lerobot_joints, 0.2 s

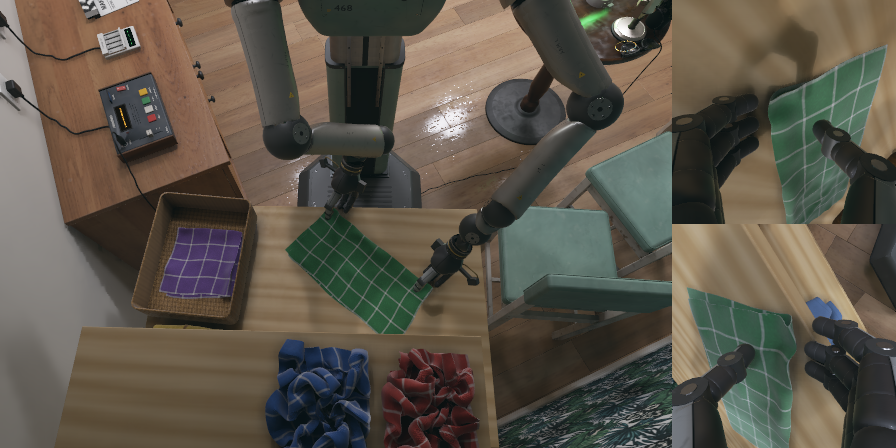R joints 58 -7 -135 89 -81 -51 64, 323 -81 767, 42 -28 -86, -71 49 -51, 46, tips 0 -37 145, 23 34 147, 0 27 145, -23 27 145. L joints 56 41 -107 80 -17 -9 -112, 538 170 770, 32 -38 -87, 55 -67 50, 50, tips 0 37 145, 23 -32 146, 0 -31 146, -23 -31 146. Torso joints 884. Base. Camera 873 -37 2008, -38 -3 -93, -2 100 -3
{"right_j1.pos": 57.8, "right_j2.pos": -7.4, "right_j3.pos": -135.2, "right_j4.pos": 89.2, "right_j5.pos": -81.5, "right_j6.pos": -50.7, "right_j7.pos": 64.3, "right_grip.pos": 36, "right_thumb_x.pos": 0.0, "right_thumb_y.pos": -36.9, "right_thumb_z.pos": 145.3, "right_index_x.pos": 23.0, "right_index_y.pos": 34.2, "right_index_z.pos": 146.7, "right_middle_x.pos": 0.0, "right_middle_y.pos": 26.7, "right_middle_z.pos": 145.3, "right_ring_x.pos": -23.0, "right_ring_y.pos": 26.9, "right_ring_z.pos": 145.3, "left_j1.pos": 56.1, "left_j2.pos": 41.1, "left_j3.pos": -107.5, "left_j4.pos": 80.1, "left_j5.pos": -16.7, "left_j6.pos": -8.9, "left_j7.pos": -111.8, "left_grip.pos": 40, "left_thumb_x.pos": 0.0, "left_thumb_y.pos": 36.8, "left_thumb_z.pos": 145.3, "left_index_x.pos": 23.0, "left_index_y.pos": -31.5, "left_index_z.pos": 145.8, "left_middle_x.pos": 0.0, "left_middle_y.pos": -31.2, "left_middle_z.pos": 146.0, "left_ring_x.pos": -23.0, "left_ring_y.pos": -31.4, "left_ring_z.pos": 145.8, "t1.pos": 883.7, "forward.pos": 0.0, "left.pos": 0.0, "turn_left.pos": 0.0}

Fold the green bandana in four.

{"right_j1.pos": 57.5, "right_j2.pos": -7.6, "right_j3.pos": -135.3, "right_j4.pos": 88.7, "right_j5.pos": -81.3, "right_j6.pos": -50.5, "right_j7.pos": 64.1, "right_grip.pos": 51, "right_thumb_x.pos": 0.0, "right_thumb_y.pos": -37.8, "right_thumb_z.pos": 145.1, "right_index_x.pos": 23.0, "right_index_y.pos": 37.2, "right_index_z.pos": 146.5, "right_middle_x.pos": 0.0, "right_middle_y.pos": 45.7, "right_middle_z.pos": 145.8, "right_ring_x.pos": -23.0, "right_ring_y.pos": 45.5, "right_ring_z.pos": 146.3, "left_j1.pos": 55.8, "left_j2.pos": 41.0, "left_j3.pos": -107.6, "left_j4.pos": 79.7, "left_j5.pos": -16.4, "left_j6.pos": -8.6, "left_j7.pos": -112.0, "left_grip.pos": 48, "left_thumb_x.pos": 0.0, "left_thumb_y.pos": 37.3, "left_thumb_z.pos": 145.1, "left_index_x.pos": 23.0, "left_index_y.pos": -40.1, "left_index_z.pos": 146.5, "left_middle_x.pos": 0.0, "left_middle_y.pos": -41.1, "left_middle_z.pos": 147.0, "left_ring_x.pos": -23.0, "left_ring_y.pos": -41.3, "left_ring_z.pos": 146.8, "t1.pos": 882.9, "forward.pos": -0.1, "left.pos": 0.1, "turn_left.pos": 0.0}
